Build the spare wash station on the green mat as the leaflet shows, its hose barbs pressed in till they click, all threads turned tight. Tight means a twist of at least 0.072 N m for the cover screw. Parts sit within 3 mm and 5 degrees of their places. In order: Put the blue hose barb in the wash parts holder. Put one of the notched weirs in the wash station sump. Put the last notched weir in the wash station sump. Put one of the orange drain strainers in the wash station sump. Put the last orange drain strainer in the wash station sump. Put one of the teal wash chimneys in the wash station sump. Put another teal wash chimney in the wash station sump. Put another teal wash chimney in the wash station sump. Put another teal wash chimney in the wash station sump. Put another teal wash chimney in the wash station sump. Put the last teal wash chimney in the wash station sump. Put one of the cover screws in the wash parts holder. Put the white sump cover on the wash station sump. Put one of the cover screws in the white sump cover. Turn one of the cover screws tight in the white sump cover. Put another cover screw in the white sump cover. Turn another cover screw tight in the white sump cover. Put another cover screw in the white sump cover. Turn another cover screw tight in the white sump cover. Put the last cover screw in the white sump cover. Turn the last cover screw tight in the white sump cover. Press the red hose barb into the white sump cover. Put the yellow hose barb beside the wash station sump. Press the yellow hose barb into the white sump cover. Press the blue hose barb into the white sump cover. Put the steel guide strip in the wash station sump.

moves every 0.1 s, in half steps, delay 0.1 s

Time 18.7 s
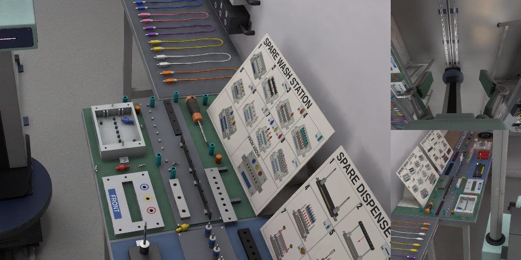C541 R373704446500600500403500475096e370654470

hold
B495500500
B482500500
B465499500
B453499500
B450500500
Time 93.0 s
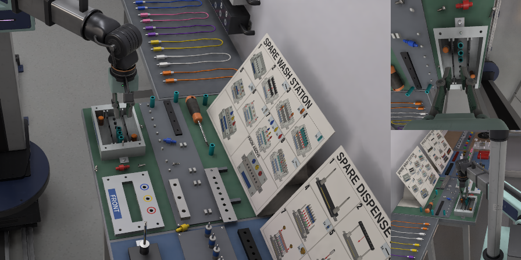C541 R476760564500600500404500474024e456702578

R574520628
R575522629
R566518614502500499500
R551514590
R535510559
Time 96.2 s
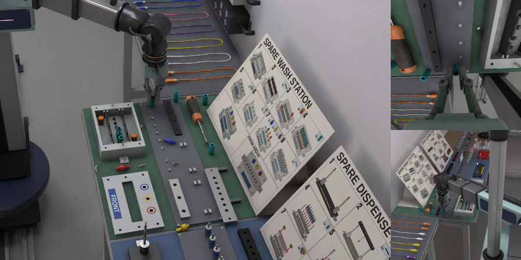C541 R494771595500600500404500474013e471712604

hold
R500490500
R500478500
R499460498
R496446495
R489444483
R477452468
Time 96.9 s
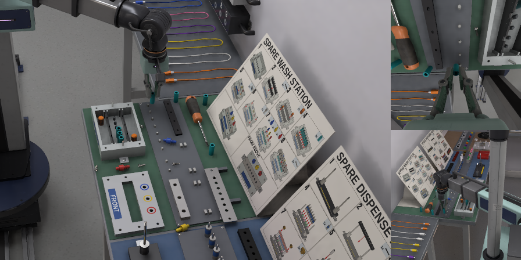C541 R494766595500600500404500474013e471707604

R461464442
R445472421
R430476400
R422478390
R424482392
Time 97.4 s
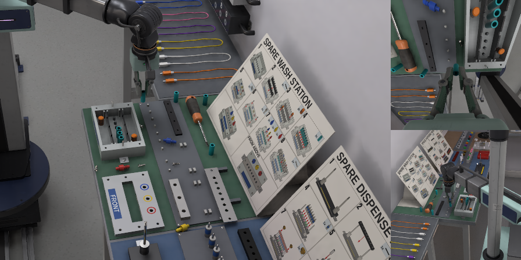C541 R486758583500600501404500474013e464701594

R431494404
R445522421
R458548441
R476560463
R487558480
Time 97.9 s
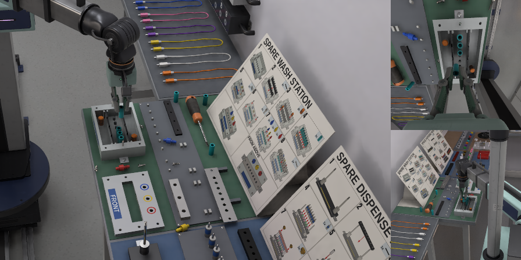C541 R473759565500600501404500474013e452701578

R495540494
hold
hold
hold
hold
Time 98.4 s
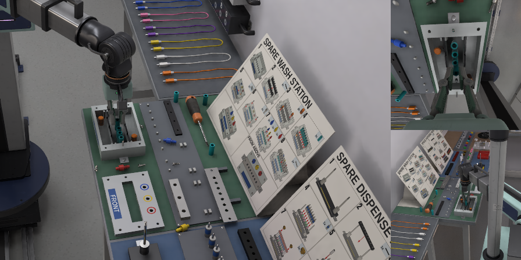C541 R472767563500600500404500474013e451708577

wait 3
R500502500
R500506500
R500510500
R500514500
R500514500
R500514500
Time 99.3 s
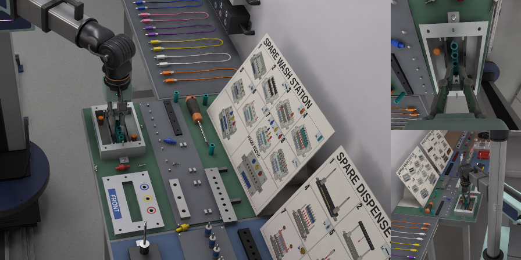C541 R472768563500600500404500474013e451709577

R500512500
hold
hold
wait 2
R500500500500500500510
R500500500500500500505
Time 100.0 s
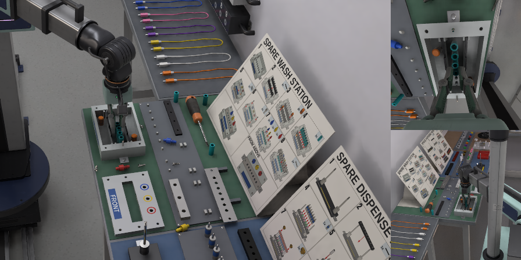C541 R472770563500600500404500474013e451711577

hold
hold
R500494500
R500484500
R500468500
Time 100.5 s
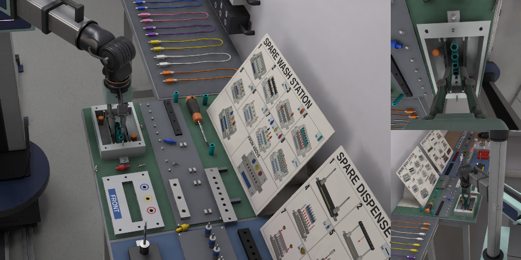C541 R472770563500600500404500474018e451711577

R501452502
R508446507
R519452521
R538470538500500500506
R559488561
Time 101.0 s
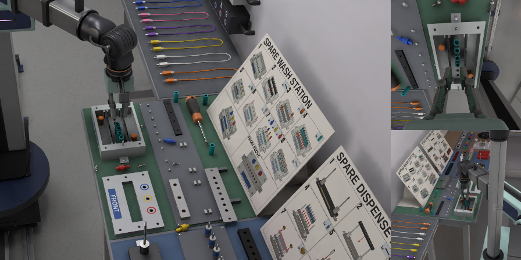C541 R473761564500600500404500474018e452704577

R578504578
R596512595
R608516606
R613518612
R613518615
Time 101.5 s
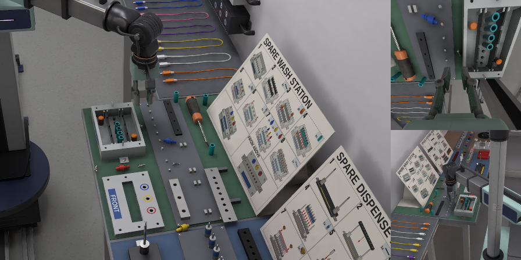C541 R490762581500600500404500474024e466703590

R609516610
R596514597
R574510576
R548508551
hold
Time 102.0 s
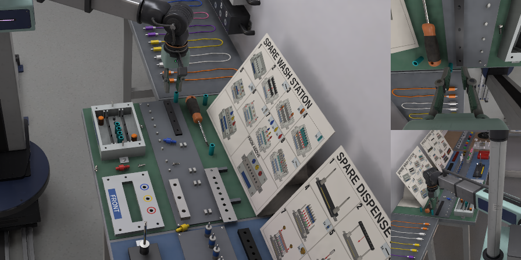C541 R510765601500600500404500474024e485706607

R510502510
hold
hold
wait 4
R500516500
R500530500
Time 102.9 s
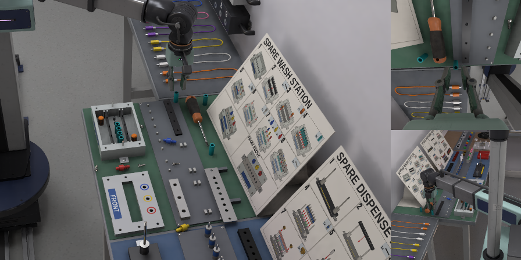C541 R512765603500600500404500474024e488707610

R500536500
R500530500
R500518500
hold
hold
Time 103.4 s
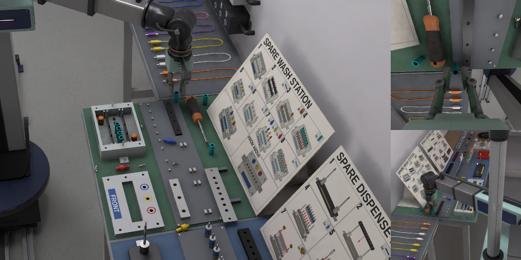C541 R512770603500600500404500474024e488711610

R500500500500500500485
R500500500
hold
hold
hold
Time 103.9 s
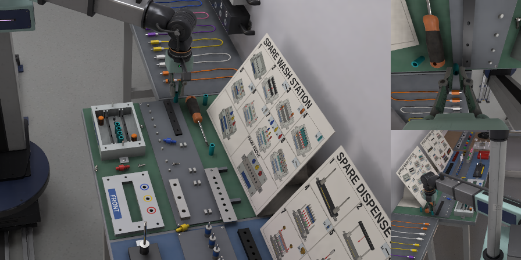C541 R512771603500600500404500474013e488712610

R500500500500500500496
R500500500500500500504
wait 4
R500490500
R500478500
R499458498
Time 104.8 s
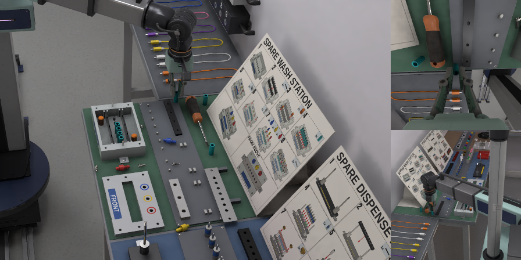C541 R512770603500600500404500474013e488711610

R495446497
R483446485
R466456471
R443466451
R421476433
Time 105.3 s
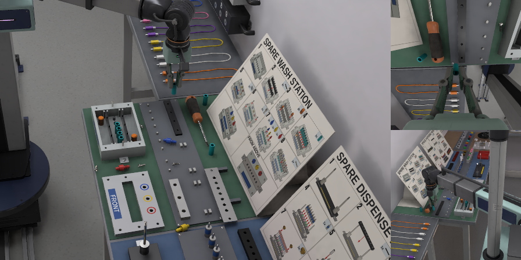C541 R509761601500600500404500474013e486704608

R401480415
R390482404
R384482400
R384482400
R392488410
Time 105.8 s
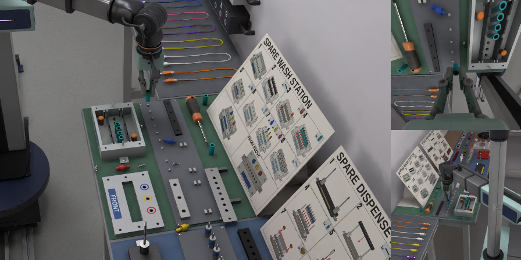C541 R489757583501600501404501474013e468700595

R404498418
R423526436
R442550449
R465564469
R482560484
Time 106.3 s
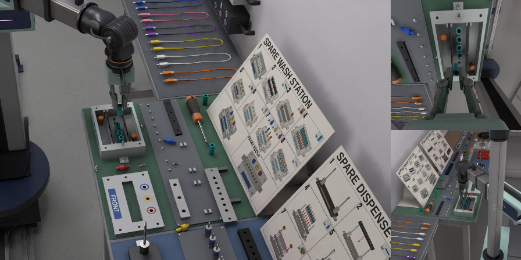C541 R472760568500600501404500474013e451701582

R493540495
R499520498
hold
R500502500
hold
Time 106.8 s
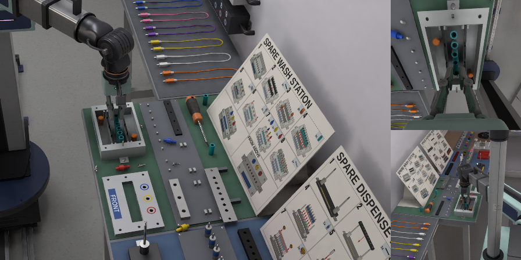C541 R470767567500600500404500474013e450708581

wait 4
R500502500
R500506500
R500510500
R500514500
R500514500
R500514500
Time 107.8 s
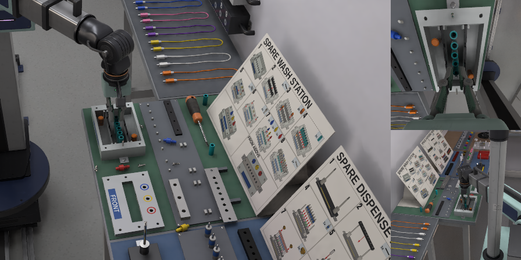C541 R470768567500600500404500474013e450709581

R500510500
hold
R500504500
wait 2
R500502500500500500510
R500502500500500500505
hold
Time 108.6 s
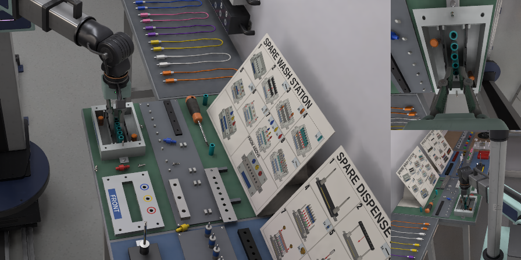C541 R470770567500600500404500474013e450711581

hold
hold
hold
R500494500
R500484500
R500468500
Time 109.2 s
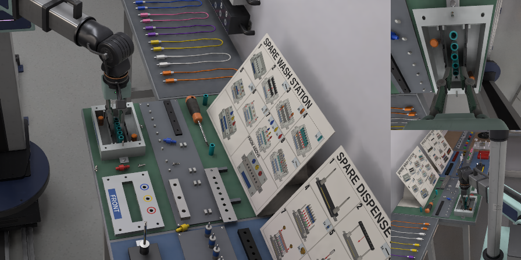C541 R470770567500600500404500474018e450711581

R502452499
R510446497
R525452493
R551468487500500500506
R579488477
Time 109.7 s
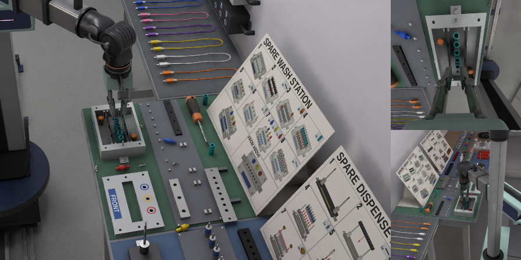C541 R473761567500600500404500474018e451704580

R607504471
R631512465
R646516462
R652516460
R656518457
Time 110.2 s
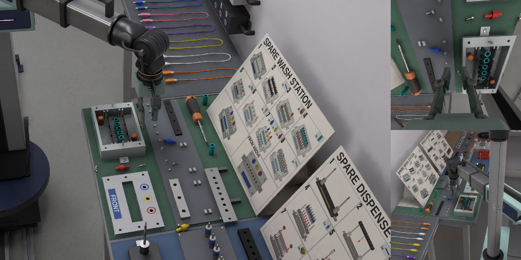C541 R496762560500600500404500474024e471703574

R656516457
R654516459
R647516459
R629514466
R601512473
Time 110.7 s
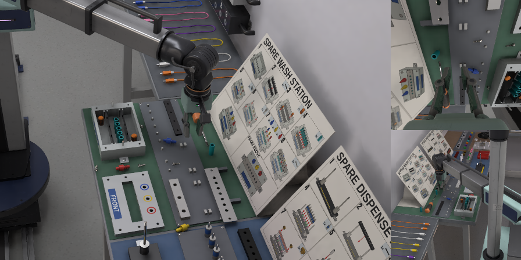C541 R527765552500600500404500474024e502706565

R567506482
hold
hold
R503500500
hold
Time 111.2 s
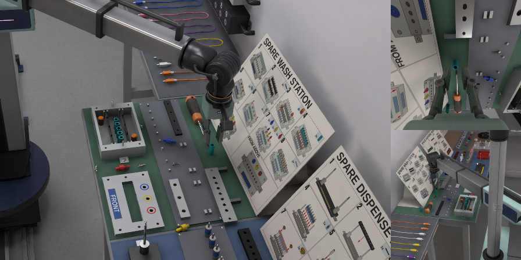C541 R538766549500600500404500474024e516708561

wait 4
R502516499
R502530496
R502538496
R500532497
R500520500
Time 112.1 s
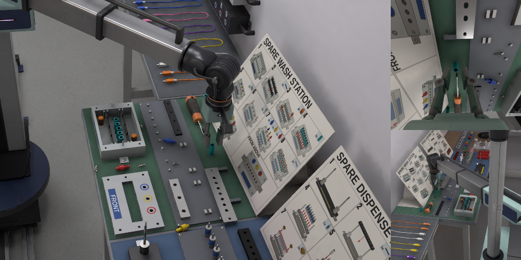C541 R538770549500600500404500474024e516711560

hold
hold
R500500500500500500485
hold
hold
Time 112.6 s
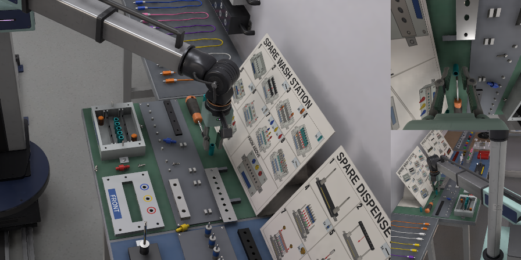C541 R538772549500600500404500474023e516713560

hold
hold
R500500500500500500496
R500500500500500500504
hold
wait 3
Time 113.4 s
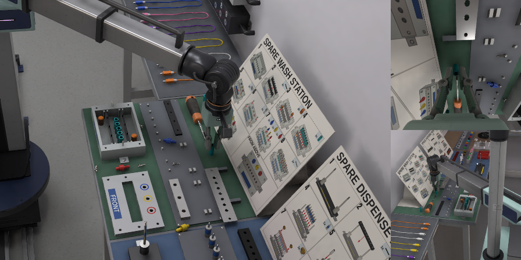C541 R538772549500600500404500474013e516713560

hold
R500490500
R500476500
R498456501
R493442503
R473446508
R453456515
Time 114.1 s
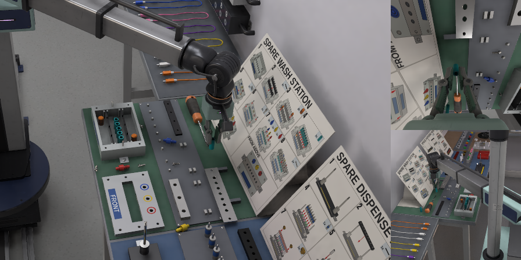C541 R537765549500600500404500474013e515708561

R419470527
R392478538
R367482545
R355482549
R349482552
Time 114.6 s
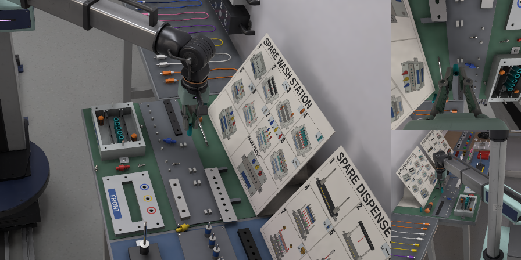C541 R519759555500600500404500474013e499702566

R345482553
R345482553
R346484551
R359488549
R374498544
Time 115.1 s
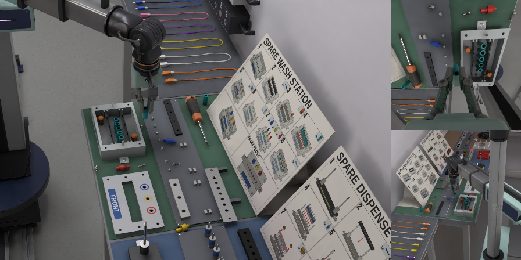C541 R488756566501600500404501474013e469699577

R398524536
R420550525
R451564516
R475560507
R491542505
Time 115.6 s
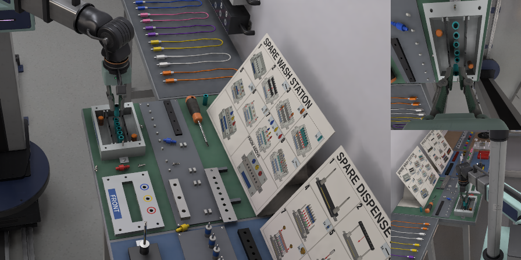C541 R470763572500600500404500474013e449703585

R498522501
hold
R500502500
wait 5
R500502500
R500506500
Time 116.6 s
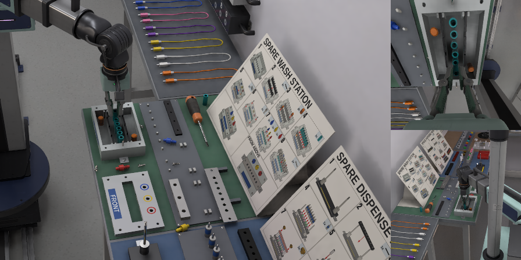C541 R469767572500600500404500474013e448708585

R500512500
R500514500
R500514500
R500514500
R500512500
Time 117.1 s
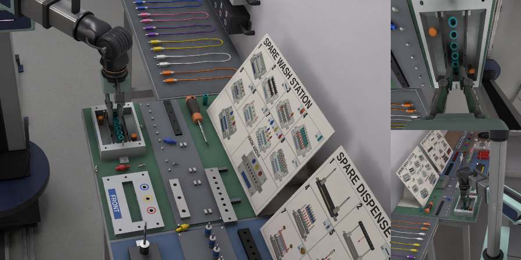C541 R469769572500600500404500474013e448709585

hold
hold
hold
R500500500500500500510
R500500500500500500504
hold
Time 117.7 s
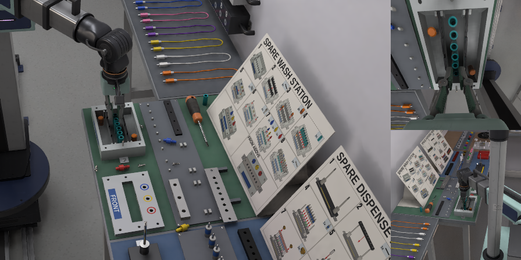C541 R469770572500600500404500474014e448711585

hold
hold
R500490500
R500476500
R500456500
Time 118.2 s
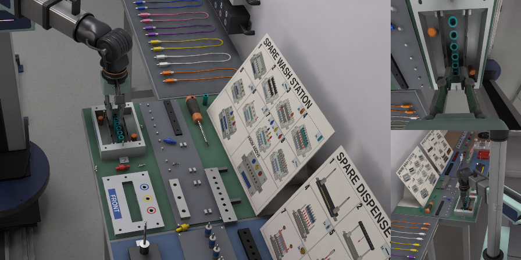C541 R469769572500600500404500474017e448710585

R504444502500498500500
R516448507500490500500
R534462517500480500507
R560482527500466500500
R582496539500454500500
